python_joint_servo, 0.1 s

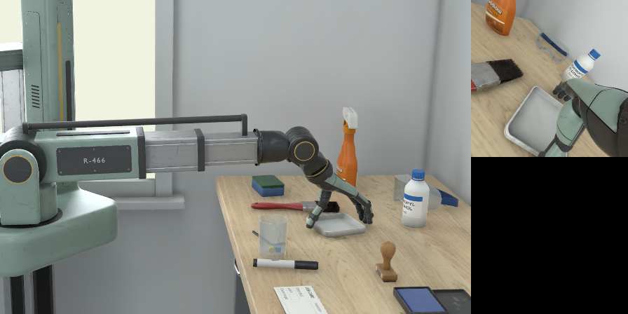R joints -48 92 108 102 8 -55 -16, 505 557 14, 4 -1 -100, 49 87 1, 96, tips 15 -25 115, 21 119 116, 4 118 117, -13 119 114. Torso joints 588. Camera 1401 -981 655, -60 76 -27, 78 62 3
arm.servo_j([-0.840, 1.602, 0.108, 0.102, 0.132, -0.957, -0.273])
arm.gripper.move(0.096)
arm.move_thumb(0.015, -0.025, 0.115)
arm.move_index(0.021, 0.119, 0.116)
arm.move_middle(0.004, 0.118, 0.117)
arm.move_ring(-0.013, 0.119, 0.114)
torso.move(0.588)

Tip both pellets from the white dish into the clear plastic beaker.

arm.servo_j([-0.840, 1.611, 0.108, 0.102, 0.130, -0.965, -0.271])
arm.move_thumb(0.015, -0.026, 0.115)
arm.move_middle(0.004, 0.119, 0.117)
